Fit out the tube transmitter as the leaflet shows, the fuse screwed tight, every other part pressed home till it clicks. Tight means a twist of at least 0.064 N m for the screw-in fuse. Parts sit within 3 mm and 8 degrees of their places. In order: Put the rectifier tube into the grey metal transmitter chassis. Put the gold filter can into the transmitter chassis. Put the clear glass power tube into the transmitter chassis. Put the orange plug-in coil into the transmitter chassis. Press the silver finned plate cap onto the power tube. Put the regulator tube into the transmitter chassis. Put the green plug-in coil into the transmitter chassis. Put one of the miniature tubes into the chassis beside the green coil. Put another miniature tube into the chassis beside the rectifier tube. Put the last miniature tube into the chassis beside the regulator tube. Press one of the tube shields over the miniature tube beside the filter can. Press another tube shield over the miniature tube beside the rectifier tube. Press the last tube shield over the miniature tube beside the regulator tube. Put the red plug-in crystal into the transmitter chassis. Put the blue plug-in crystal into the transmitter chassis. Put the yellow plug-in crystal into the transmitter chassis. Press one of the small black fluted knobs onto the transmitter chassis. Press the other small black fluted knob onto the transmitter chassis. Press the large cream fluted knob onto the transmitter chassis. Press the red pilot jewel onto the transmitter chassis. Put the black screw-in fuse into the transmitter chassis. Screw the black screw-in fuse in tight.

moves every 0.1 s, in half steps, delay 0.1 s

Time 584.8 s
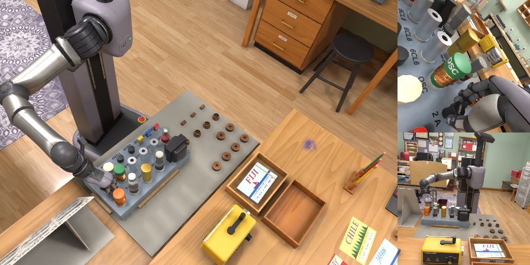C555 R442748362500600500597500475018t513522605i520553606m505552606r492534555e366706418

R500500502500544500500t501515496i499496498m500495497r500500497
R500500502500582502500i499495498e481500519
R502500502500612502500t501514496i499493498m499492497e487508517
R504500502500626500500t501515496i499492498r500500498
R504500502498634498500r500500498
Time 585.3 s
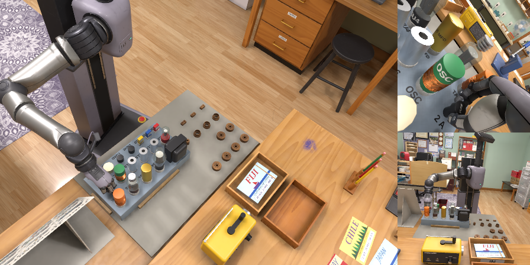C555 R442748362499600501575501434016t512525604i520553605m505553606r492534553e364706420

R504500502498638498500r500500498e536496462
R504498502498630498500t503515495m500491496r500500498
R502498500496616500500
R502498500496584502500r500500498
R502498500498552502500t503513496i499494498m500492497
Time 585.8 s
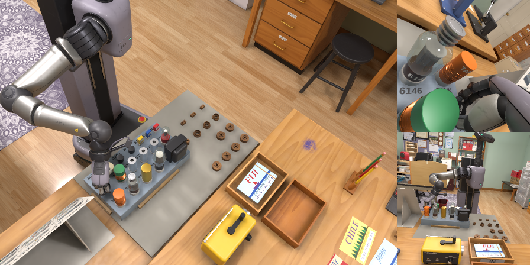C555 R442748362501600500493500400015t512525604i520552605m505552605r492534550e370705413

Rt501506499i499498499m500497499r500500499
R502498502500504500500t499500500i500501500m500501500r500500501
R502498502500478500500t500499500i500502500m500502500
R502498502500452500500t500498500i500503500m500503500
R502498502500418500500t500496500i500504500m500504500
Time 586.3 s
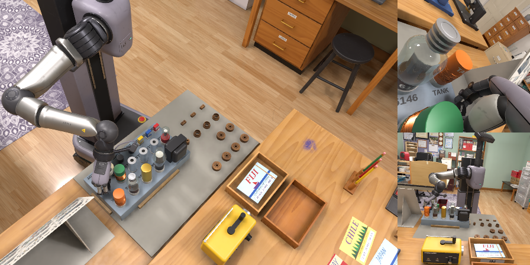C555 R442748362500600500485500401019t511523605i520554605m505555606r492534549e374703410

R500498502500390500500t501496500i500505500m500505500r500500502
R498498500498406500500t501498500r500500504e458522548
R498496498496444500500m500502500r500500505
hold
Rm500499499
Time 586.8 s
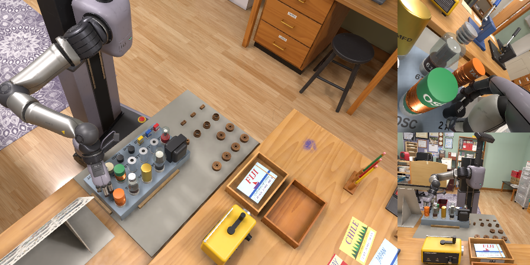C555 R442748362500600500541500409028t512519605i520559605m505560606r492534554e365707419

R502498502500498500500r500500501
hold
hold
hold
R500502502502456500500
R500502502502410500500e487496513
